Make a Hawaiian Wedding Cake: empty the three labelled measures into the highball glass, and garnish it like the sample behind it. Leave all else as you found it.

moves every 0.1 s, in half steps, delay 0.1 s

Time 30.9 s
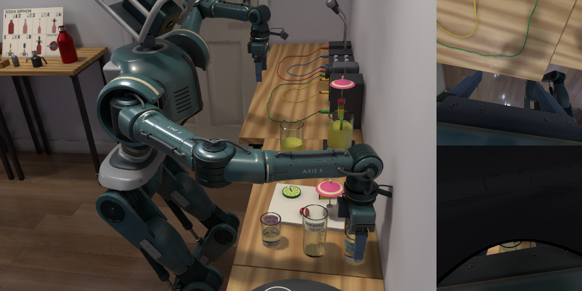C529 R563676435500600500489500401073e487618437 L528645631500600500477500403110e469589678

hold
hold
R500500500498500501466
hold
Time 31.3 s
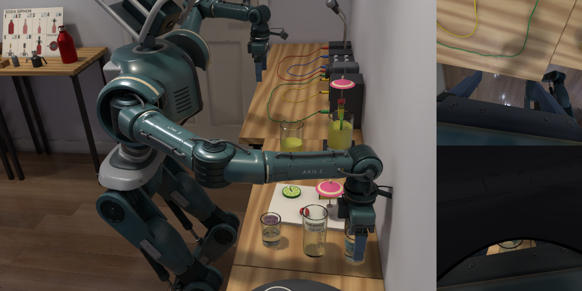C529 R563676435500600500489500401073e487618437 L528645631500600500477500403110e469589678

hold
hold
hold
hold
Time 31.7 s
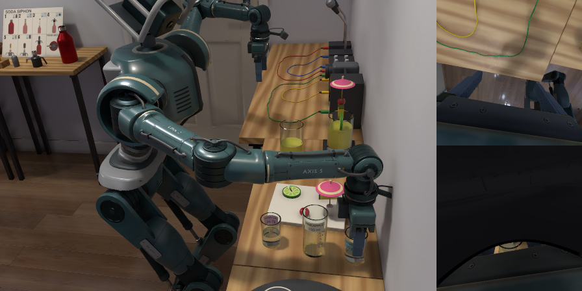C529 R563676435499600499489499401049e487618437 L528645631500600500477500403110e469589678

hold
hold
R500478500
R502454503e496472498
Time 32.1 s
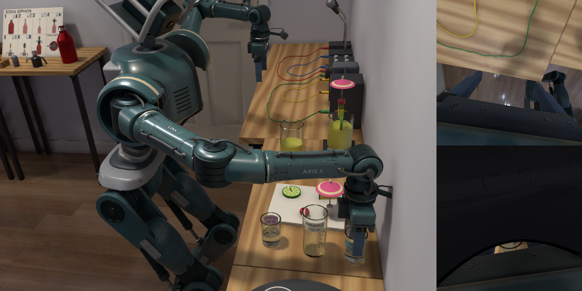C529 R563676435499600499489499401049e487617437 L528645631500600500477500403110e469589678

R505428520500496496500
R506418541501494495500
R503414559502492492500
R500420570502490492500
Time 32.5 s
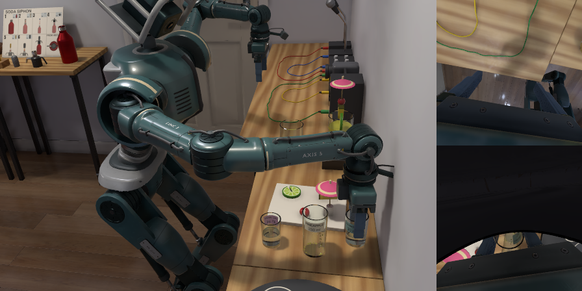C529 R563664439502600500491500400049e487611436 L528645631500600500477500403110e469590678

R497426576501486490500
R496430582503486489500
R491434587503486489500e496470500
R488438589503486489500
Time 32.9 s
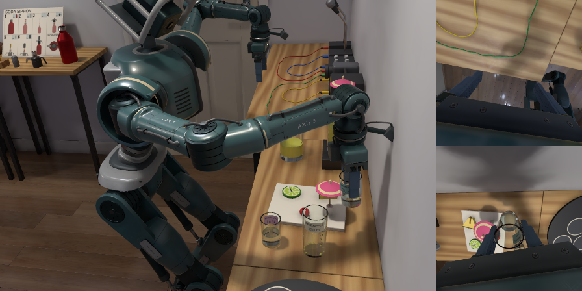C529 R563648455509600501500501400049e485606435 L528645631500600500477500403110e469590678

R487446592502486487500
R487450594503484486500
R486454597503484486500
R485458600503484486500e516480519
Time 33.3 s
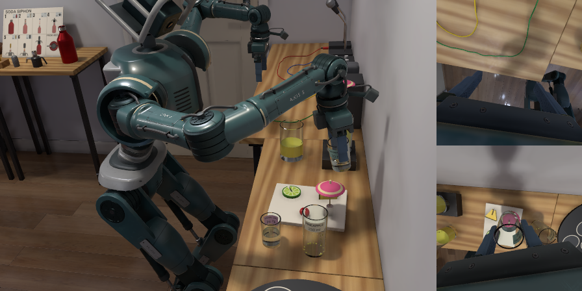C529 R559635477519598504513502401049e486600437 L528645631500600500477500403110e469589678

R484464601502484487500e518478522
R485470603502484487500e520480525
R485476603503484489500e526486531
R486480604504486488500e529488536
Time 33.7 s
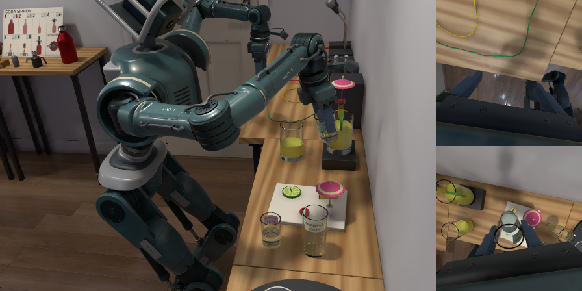C529 R556628496526596507523501403049e489597441 L528645631500600500477500403110e469589678

R487484606503486486500e529484541
R489492609502486487500
R490500608503486489500
R497508607503486489500
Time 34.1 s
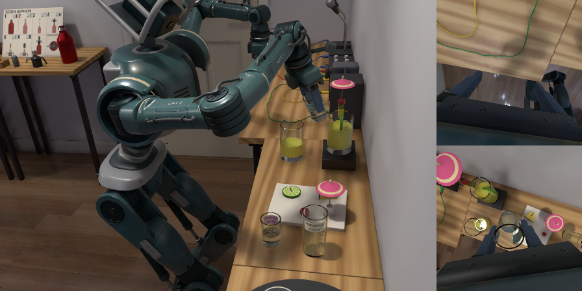C529 R553625518534593512533500405049e495594449 L527645631500600500477500403110e469589678

R500518605502490492500
R505528602501494495500
R514540597e534506575
R523550589e530514573
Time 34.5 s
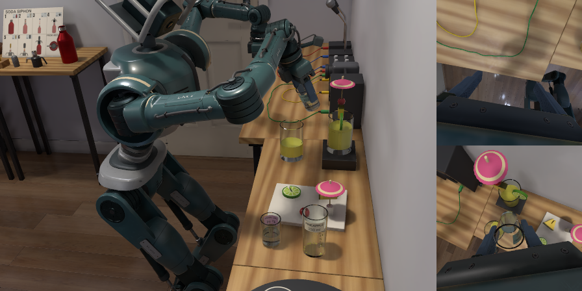C529 R553629540538591516539499408049e503595463 L528645631500600500477500403110e469589678

R532560576e526522571
R537566562
R535558542
R526540524
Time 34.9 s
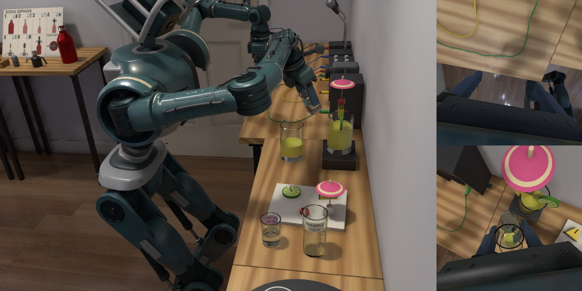C529 R560643558538591516540499408049e510600480 L528645631500600500477500403110e469589678

R515522510
hold
hold
R500500500
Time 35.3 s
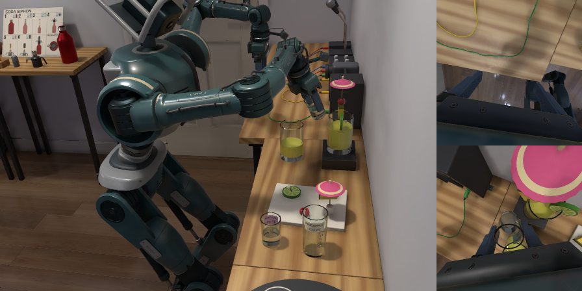C529 R562647560538591516540499408049e510602482 L528645631500600500477500403110e469589678

hold
hold
R490496499504500488500
R480494498509500476500
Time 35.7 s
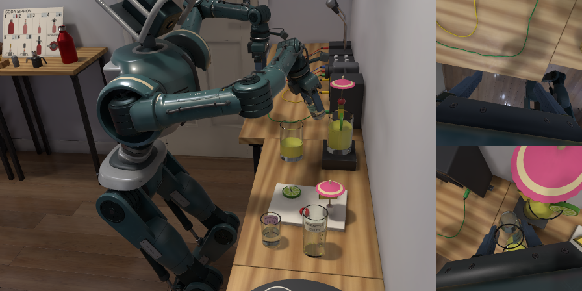C529 R562647560539591516539499408049e510602481 L528645631500600500477500403110e469589678

R474496495516500465500
R473498490519500458500
R476500491520498455500
R481500492521498453500
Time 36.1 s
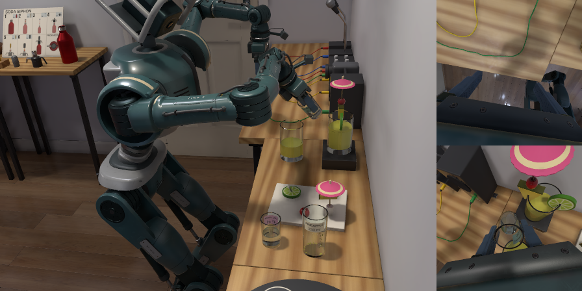C529 R558646559558577524539499408049e508603472 L528645631500600500477500403110e469589678

R489500497521500453500
R495498499522500454500e493546476
R498498501519500458500
R500496500516500460500
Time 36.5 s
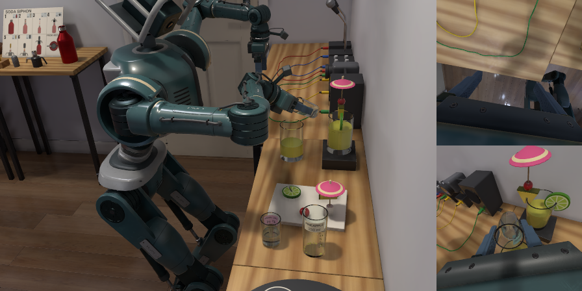C529 R555647558580550534540500408049e506612464 L528645631500600500477500403110e469590678

R503494501514500466500
R503494501514500468500
R503492501513500471500e493538500
R503492501511500472500e494532501
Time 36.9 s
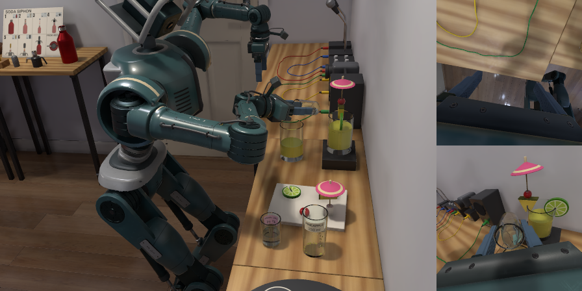C529 R555646558590521539540500408049e504624462 L528644631500600500477500403110e469590678

R503492501511500472500e493534500
R500494500513502471500e494536501
R497490499512502469500
R495488499512500469500
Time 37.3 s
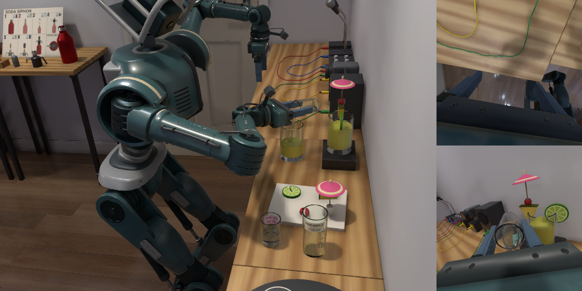C529 R556645558592502539539500408049e503629462 L528645631500600500477500403110e469589678

R496490498511500472500
R495492496511500475500
R495496499507500484500
R497498499
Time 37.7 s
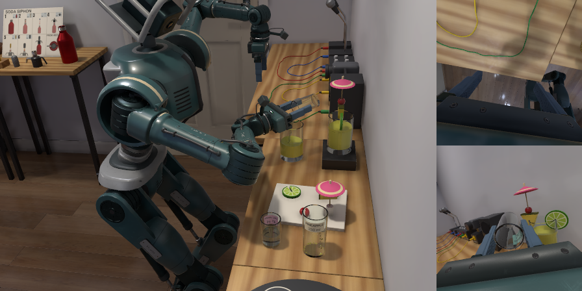C529 R555643558590481539539500408049e501636463 L528645631500600500477500403110e469589678

hold
hold
hold
hold
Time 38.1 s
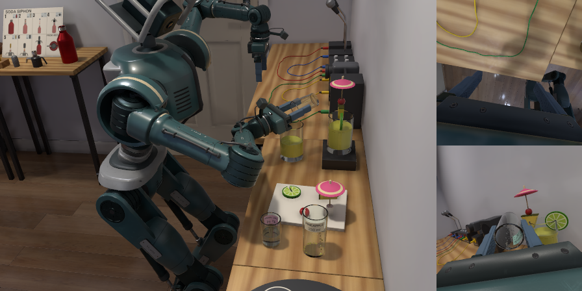C529 R554643558590478538539500408049e501637463 L528645631500600500477500403110e469589678

hold
hold
hold
hold
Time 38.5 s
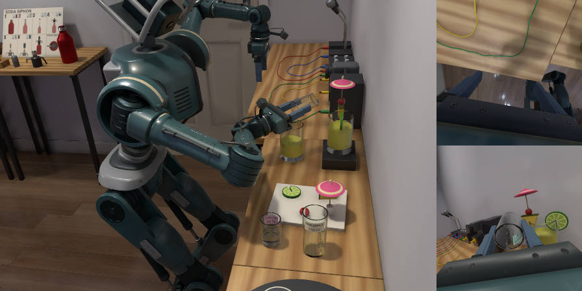C529 R554643558590478538539500408049e501637463 L528645631500600500477500403110e469589678

R503502501495500508500
R504506502492500519500
R507508503486500532500e510464497
R507512503481500542500e514446492
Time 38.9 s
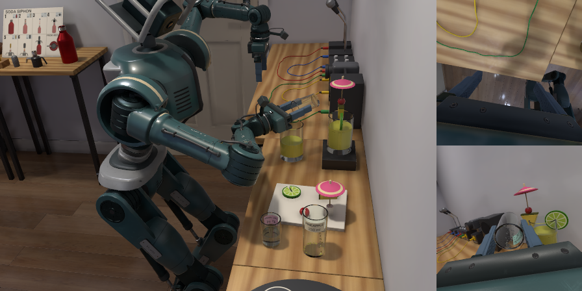C529 R555644558591488539539500408049e502634463 L528645631500600500477500403110e469589678

R503512501476500554500e517428497
R499514498473500560500e516416500
R497510499473500563500e516406511
R500508500472500566500
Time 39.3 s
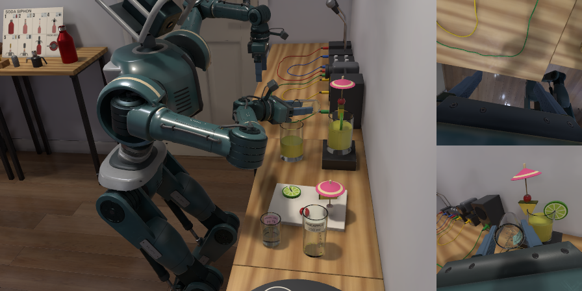C529 R556646558588530537539499408049e505617463 L528644631500600500477500403110e469589678

R504506502472500566500
R510502505473500568500
R521502508472500566500
R524498509474500562500
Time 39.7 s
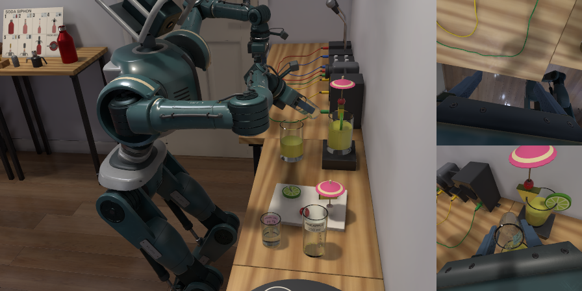C529 R557646559567568528539499408049e507604468 L527645631500600500477500403110e469590678

R510480497481500546500
R492460475489500528500
R476442449496500512500
R469434432
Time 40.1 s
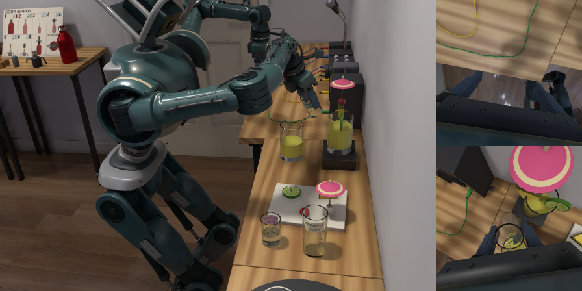C529 R559642558540590517540499408049e509598478 L528645631500600500477500403110e469590678

R470438420
R476448409
R486462399499504503500e462488420
R494474394497508507500e459488429
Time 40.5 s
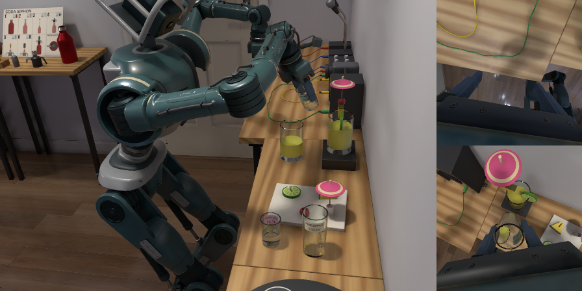C529 R553628539539591517540500408049e501592459 L528645631500600500477500403110e469589678

R501484392498510508500
R505492392497512511500
R509502390498514513500
R511510391498516513500
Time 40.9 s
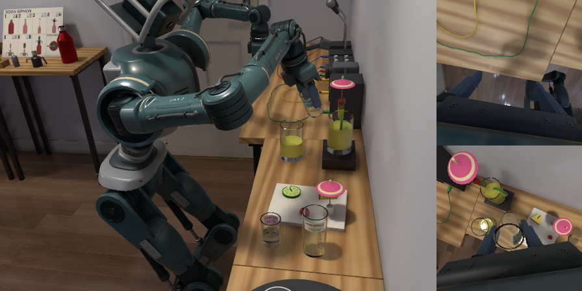C529 R553625516533593513533501406049e493593447 L528645631500600500477500403110e469590678

R514516391498516513500
R516520395497516514500e473510467
R517526396497516514500e476510472
R517532396498516513500e482510478
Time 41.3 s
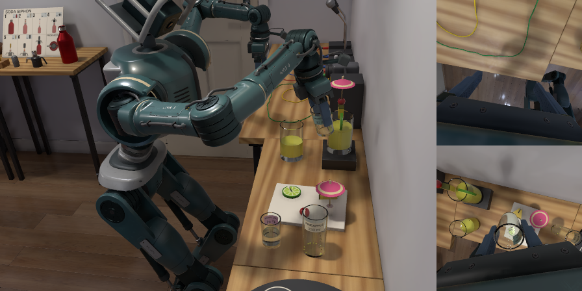C529 R556628496526596509523503403049e489596441 L528644631500600500477500403110e469589678

R515538397498516513500
R515542400496516512500
R515548405496516512500
R516550406498516513500
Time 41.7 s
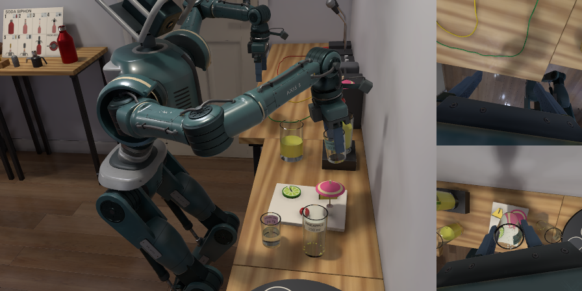C529 R559636475518598505512503401049e485599436 L528645631500600500477500403110e469589678

R513556408498514513500
R509560410497514511500
R507566414497514511500
R505570420497514511500
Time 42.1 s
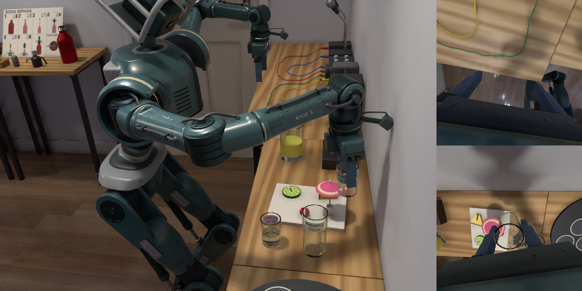C529 R562647456509600502501502400049e485604435 L528645631500600500477500403110e469589678

R501578425497512511500e509522507
R498580431498510508500 Le500498500
R497576448499508505500
R496572470
